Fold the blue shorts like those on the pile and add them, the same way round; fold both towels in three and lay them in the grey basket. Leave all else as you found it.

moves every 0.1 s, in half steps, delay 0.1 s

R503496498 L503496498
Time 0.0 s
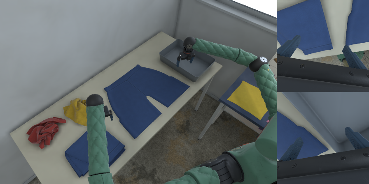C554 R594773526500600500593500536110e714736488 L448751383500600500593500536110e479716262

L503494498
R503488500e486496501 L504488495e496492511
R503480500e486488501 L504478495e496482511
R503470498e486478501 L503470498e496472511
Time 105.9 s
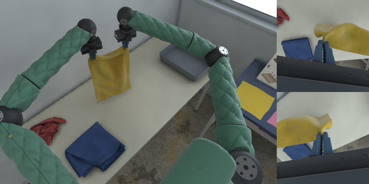C554 R484682472491599513588501548004e604665430 L441682447492599513588501548004e385645328

R556454501505484504500 L568456477505484504500e531472522
R556456495504486502500 L568456474504484502500e531474522
R557456492504484502500 L571456472504484502500e532478523
R553458490504484502500 L568456471505484504500e532478523
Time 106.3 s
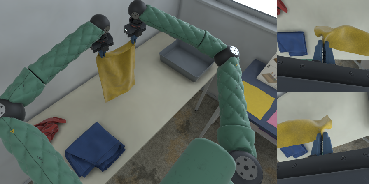C554 R496673472487598515582502558004e615663428 L456673443488598516581501558004e390637330

R554456489505484504500 L570458470505484504500e535476524
R555456486507484502500 L570458467504484502500e535476524
R554460485506484501500 L569460466504486502500e537476522
R544466485504488502500 L558468471504488502500
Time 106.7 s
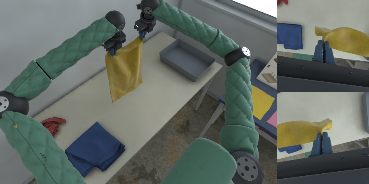C554 R508664471483597518574500567004e627661426 L471664437483597517574501567004e396630332

R528476487501492502500 L540476477503490500500
R511486492500494500500 L519486488
hold
hold
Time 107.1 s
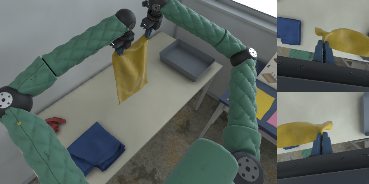C554 R514660469481597518570500571004e633660424 L479660433482597518570500571004e401625334

hold
R502496496 L501496494
hold
R502496493e494500502 L501496492
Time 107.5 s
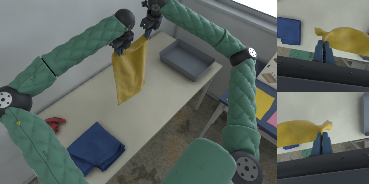C554 R514661469482597518570500571004e633660424 L479660434482597518570500571004e401625334

R500496493 L498496491
L497498492
hold
hold
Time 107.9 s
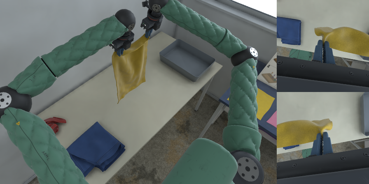C554 R514660468482597518570500571004e634659424 L479660433482597518570500571004e400625334

R499496496 L500496497
hold
hold
hold
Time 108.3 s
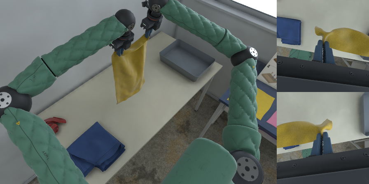C554 R514661469482597518570500571004e634659424 L479660433482597518570500571004e400625334

hold
hold
hold
hold
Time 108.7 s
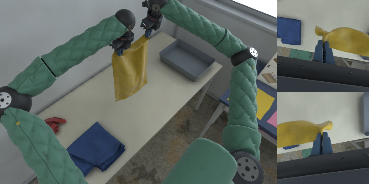C554 R514660468482597518570500571004e634659424 L479660433482597518570500571004e400625334

hold
hold
hold
hold
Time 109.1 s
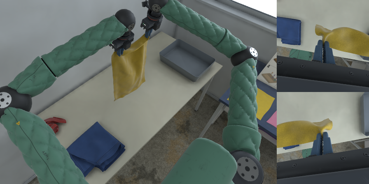C554 R514660468482597518570500571004e634659424 L479660433482597518570500571004e400625334

hold
hold
hold
hold
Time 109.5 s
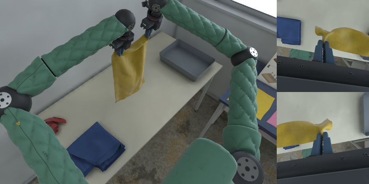C554 R514660468482597518570500571004e634659424 L479660433482597518570500571004e400625334

hold
hold
hold
hold
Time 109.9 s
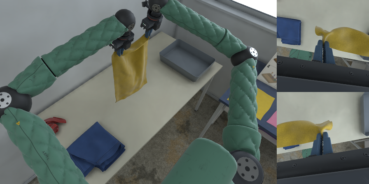C554 R514660468482597518570500571004e634659424 L479660433482597518570500571004e400625334

hold
hold
hold
hold
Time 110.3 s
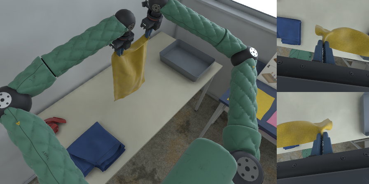C554 R514660468482597518570500571004e634659424 L479660433482597518570500571004e400625334

hold
hold
hold
hold
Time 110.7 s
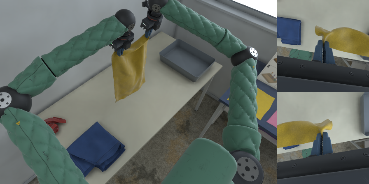C554 R514660468482597518570500571004e634659424 L479660433482597518570500571004e400625334

hold
hold
hold
hold
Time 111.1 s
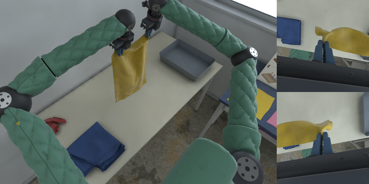C554 R514660468482597518570500571004e634659424 L479660433482597518570500571004e400625334

hold
hold
hold
hold
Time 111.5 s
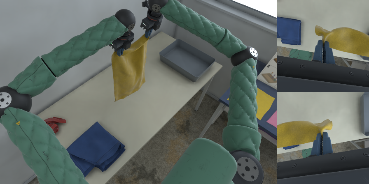C554 R514660468482597518570500571004e634659424 L479660433482597518570500571004e400625334

hold
R508496481 L508498481
R519496466 L519498466
R533498450 L532498449
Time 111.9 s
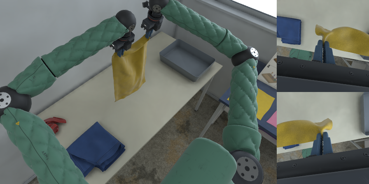C554 R515661466482597518570500571004e635660423 L480661431482597518570500571004e400625334

R540500440 L539498438e503496500
R544502435500500500500 L543502433
R542502436 L541504434500498500500
R542506439e542510483 L541508437
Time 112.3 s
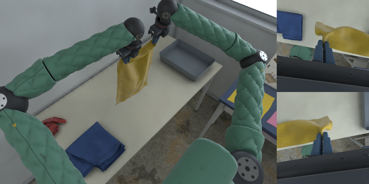C554 R524661454481596519570500571004e644661420 L489661418481596519570500571004e399623331

R538510441 L539508438
R538510441 L538510441
R540510440500500500500 L540512440500500500500e509498508
R542510443 L540512440e512494509
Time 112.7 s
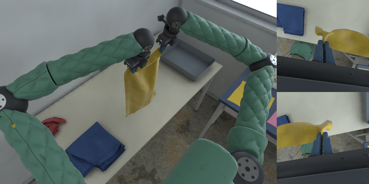C554 R533664442481597518570500571004e655663415 L497664406481596519570500571004e400622331

R542510443 L540512440
R540512443 L541512444
R540514443 L541516444
R542518443498500497500 L542520443498500497500
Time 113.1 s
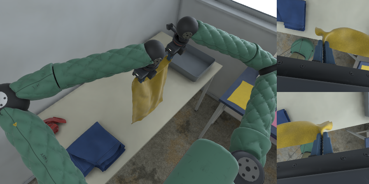C554 R543667430481596519571500571004e666665410 L507667394481596519570500571004e402619332

R544522442496500495500 L544522442496500495500
R544528439495498496500e544512469 L544528439495498496500e518508521
R546532441495498496500e546512465 L544534439495498496500e522508523
R545538444496500495500 L544538442495500496500e519514526
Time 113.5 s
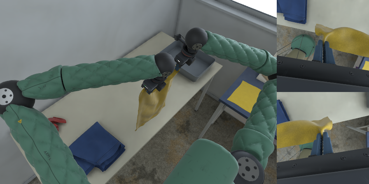C554 R553674418483597516570500571004e676667403 L517674381483597516570500571004e405619334

R539542448495500494500 L540542450496500495500e516522528
R532546459494500495500 L532546459495500494500e513528528
R523550470495500496500 L524550469495500494500
R516556478494498495500 L516558478495498494500
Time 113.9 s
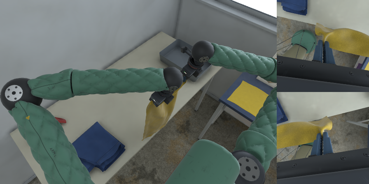C554 R561684408487598513571500571004e685670396 L525684372487598513570500571004e409622339

R511562482494498492500 L512564483495498494500
R509568486495500494500 L509570486492500493500
R508570487495500494500 L508572487492500493500
R504566492494500495500 L504566492495500494500
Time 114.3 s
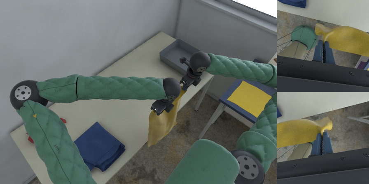C554 R564699405492599509571500571004e689675392 L528699369491599508570501571004e409631344

R496558501494500495500 L496558501495500494500
R482550513495498494500 L481550514495500494500
R468548527496498495500e467512532 L466550525496500495500
R456544538496500495500e454512539 L455544536496498495500
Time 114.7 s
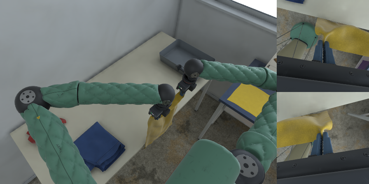C554 R562712407496600504570500571004e688679394 L526712371495600504570500571004e406642346

R450538543496500495500 L451540544496498495500
R448536544496500495500 L450538547496500495500
R452536546498500497500 L451536544496500495500e470540483
R455532544 L454532542
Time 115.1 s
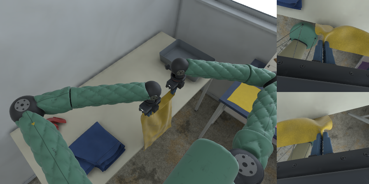C554 R551721418500600500571500571004e677682403 L515722381499600500570500571004e398652343

R456530541 L456528541
R453528540 L454528542
R451528542 L451528542
R452526543e447514530 L452526543
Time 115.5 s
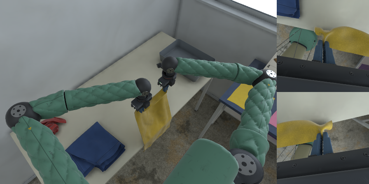C554 R541729428500600500571500571004e667686410 L505729391500600500570500571004e392658339

R451524544e443510530 L451526544
R451522544 L451526544
R451524544 L451524544
R454522545 L452520543e496518498
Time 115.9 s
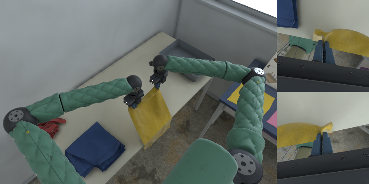C554 R531735438500600500571500571004e656689416 L495735401500600500570500571004e388663336

R452522543 L452524543e497518500
R452524543 L451524544
R451524544 L450526543
R451526544 L451526544501500502500
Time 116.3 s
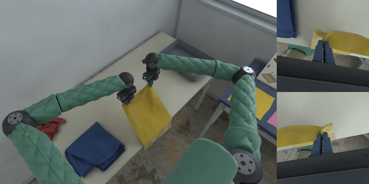C554 R521741448500600500571500571004e645692420 L484741412500600500570500571004e386666335

R451526544504500502500 L451526544502500503500
R452526543e440514517 L452526543e505520506
R452526543504498502500e440512517 L452526543504498502500e503518508
R452524543505498504500e439516516 L452524543505498504500e504520509
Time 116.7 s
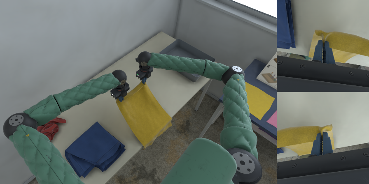C554 R510748459499600501571500571004e634695424 L473748422499600501570501571004e385670334

R452526543e438520514 L452526543505500504500e508524514
R452524543502500503500e438522511 L455526544
R452526543504500505500e436520511 L452526543504500502500
R452528543 L451528544504500505500
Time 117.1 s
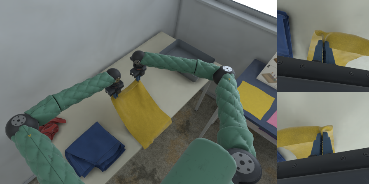C554 R500754469497600503570500571004e623697427 L463754432497600503570500571004e386673335

R452526543504500502500 L451528544504500505500
R452526543505500504500 L452526543
R454526542 L453524540504498502500
R462520533504500502500 L462520533504498502500e516520518
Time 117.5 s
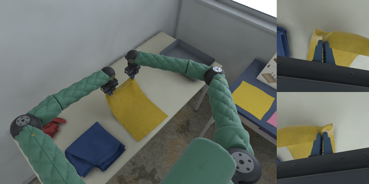C554 R489761479494600505571501571004e612700428 L453761443495600505570501571004e387677336

R472512523 L472514523
R487504510 L487504510
L497498500501500502500
hold
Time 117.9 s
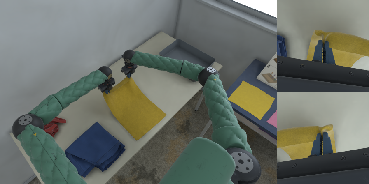C554 R484764484494600506571500571004e604702429 L448764447494600506570500571004e388679337

hold
hold
hold
R496498498 L497498500
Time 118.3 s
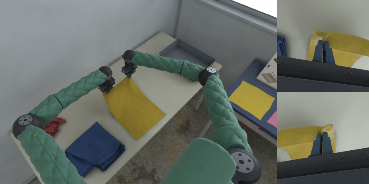C554 R485764484494600506571500571004e604702429 L448764447493600506570500571004e388678338

R494498499 L496500501
hold
L499496498
hold
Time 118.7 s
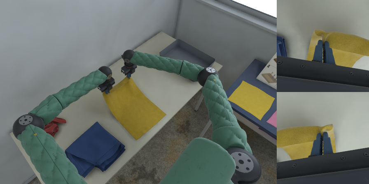C554 R484764484494600506571500571004e604703429 L447764448493600506570500571004e388679338

hold
R499508496 L499510496
R499524496500502500500 L496526495500502500500
R501536492e480520497 L496538495502504499500
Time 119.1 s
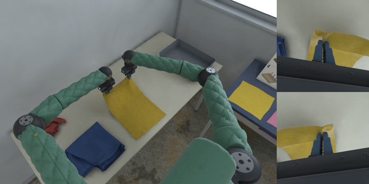C554 R484766484494600506571500571004e604703429 L447766448493600506570500571004e388679338

R505538486501504502500 L498538494502504499500
R511526482 L505528486501504502500
R519512476504500502500 L514512479504502502500
R528502467505500504500 L526504468505500504500
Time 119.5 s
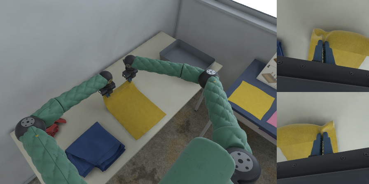C554 R486773482493600507573500569004e606706428 L448773446493600507573500569004e388684337

R534502459504500505500 L536502458e504504505
R537504460502500503500e535510494 L538504457502500503500
R534508462501500502500 L533506460502500503500
R530506463 L533510460
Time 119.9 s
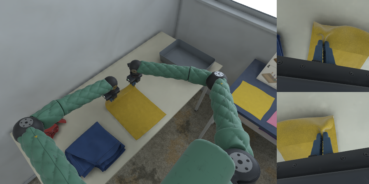C554 R493774474490599510573500569004e617708426 L455774438491599510573500568004e387682336

R531520462 L530520460
R529516466 L529516466
R531520464 L531518464
R528520464 L529520466499500498500
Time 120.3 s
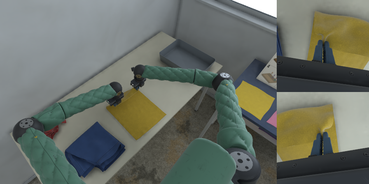C554 R500779466490599510573500569004e625709424 L462779431490599510573500568004e386684336

R528522467499500498500 L528524467
R526526468496500495500e506510495 L526528468498500497500
R524530469495500494500 L526530468496500495500
R524532472495500496500 L523532470494498495500
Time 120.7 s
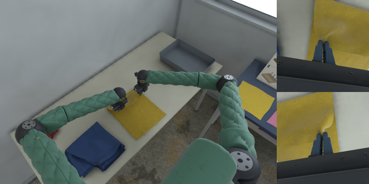C554 R506785460492599509573500568004e631711422 L468785424492599509573500568004e387688336

R522536473495498496500 L521536474494498495500
R520538477492498493500 L520538477492500493500
R516538478491500492500 L517538480493500490500e513536508
R512532483494500492500 L512534483494500492500
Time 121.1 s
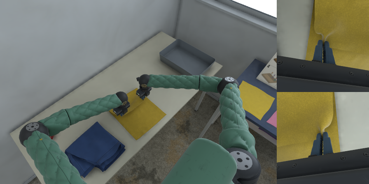C554 R511793455496600503573500569004e633714421 L473793419497600504573500568004e388694336

R509520488495500494500 L509522488495500494500
R504510492 L504510492
hold
hold
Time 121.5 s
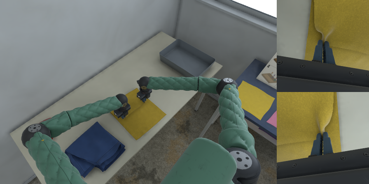C554 R512798453500600500573500569004e632716420 L475798417500600500573499568004e388698336

hold
R500500497 L502502499
R499504496 L503506498
R501506494 L505506496
R501506494 L502504496
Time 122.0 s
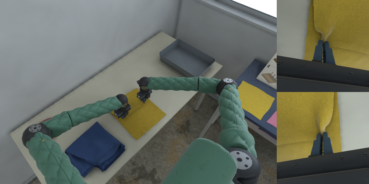C554 R512799453499600500573500569004e632716420 L475799417500600500573499568004e388698336

R501504494 L502506496
R500504493 L503506498
hold
hold
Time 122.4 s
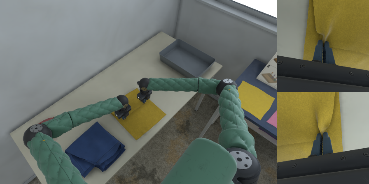C554 R513800452499600500573500569004e633717420 L476801417500600500573499568004e389699336

hold
R501498502500500500510 L496498495500500500510
R504498502 L494498492
R505498504 L494498492
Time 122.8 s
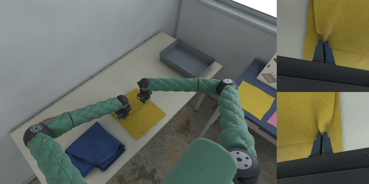C554 R513801452499600500573500568012e633717420 L475801417500600500573500568004e389700336

R505496504500500500507 L494498492500500500509
R505496504 L494498492
R504498502502500499507 L494498492500500500507
R505498504 L494498492
